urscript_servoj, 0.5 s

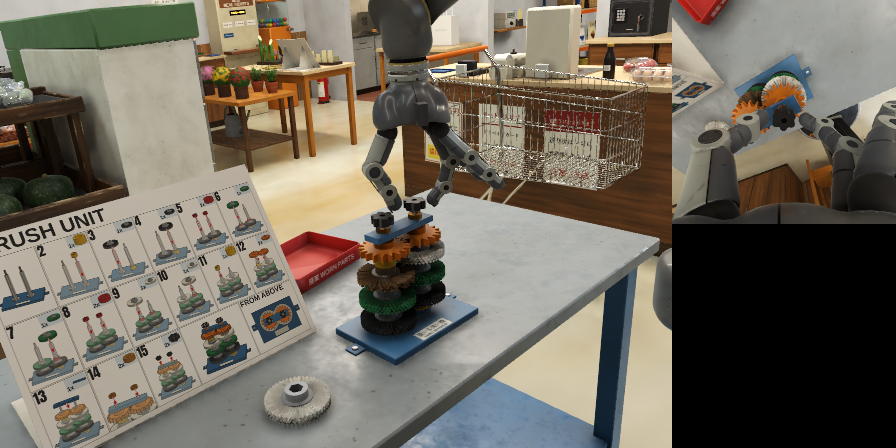R joints -29 17 2 105 -20 68 122, 496 255 1012, 0 0 -100, -33 -94 0, 40, tips 0 -33 176, 30 123 159, 0 31 178, -30 125 157. Torso joints 719. Base. Camera -225 771 1306, 83 -43 -35, -49 -87 -9
servoj([-0.5009, 0.2960, 0.0337, 1.8321, -0.3412, 1.1911, 2.1223])
rq_move(187)
set_thumb([0.000, -0.033, 0.176])
set_index([0.030, 0.123, 0.159])
set_middle([0.000, 0.031, 0.178])
set_ring([-0.030, 0.125, 0.157])
set_torso([0.719])
set_base([0.000, 0.000, 0.0000])

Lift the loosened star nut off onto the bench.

servoj([-0.5004, 0.2960, 0.0343, 1.8322, -0.3415, 1.1911, 2.1190])
rq_move(231)
set_thumb([0.000, -0.026, 0.175])
set_index([0.030, 0.125, 0.157])
set_middle([0.000, 0.020, 0.176])
set_ring([-0.030, 0.124, 0.158])
set_base([0.000, 0.000, -0.0003])
